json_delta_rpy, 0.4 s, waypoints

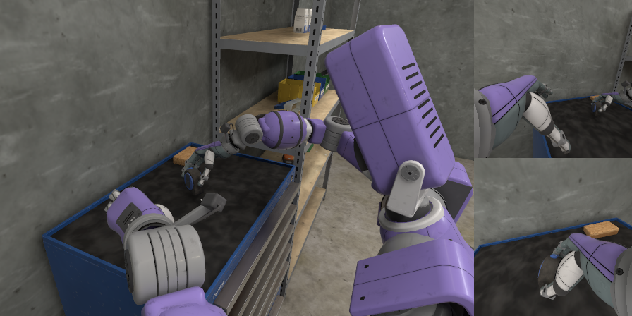R 649 -149 1026, 18 62 -76, 92 -39 -10, 65, tips 15 7 125, 21 86 125, 4 87 125, -12 87 122. L 493 205 1171, 22 -70 -68, -93 5 -35, 96, tips 15 12 123, 21 -106 124, 4 -106 125, -13 -107 122. Camera 191 549 1497, 37 -82 -44, -90 -43 3

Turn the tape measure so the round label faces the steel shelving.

{"right": {"position": {"x": 0.5, "y": -0.6, "z": -9.2}, "rotation": {"roll": 0.2, "pitch": 0.0, "yaw": 16.2}, "grip": 0.52, "thumb": {"thumb_x": 0.6, "thumb_y": 24.4, "thumb_z": -2.2}, "index": {"index_x": -0.3, "index_y": -11.3, "index_z": -0.7}, "middle": {"middle_x": 0.5, "middle_y": -8.7, "middle_z": -1.2}, "ring": {"ring_x": -0.2, "ring_y": -3.7, "ring_z": -0.2}}, "left": {"position": {"x": -0.2, "y": 0.0, "z": -0.1}}}
